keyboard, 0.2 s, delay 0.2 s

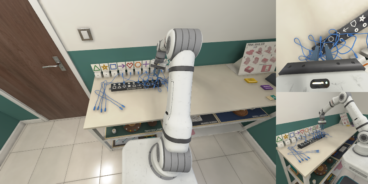R 148 542 643, -8 99 -14, -93 -2 37, 19. Base. Camera 687, 0 76 65, 100 0 0

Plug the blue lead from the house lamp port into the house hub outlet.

> f3 s1 k1
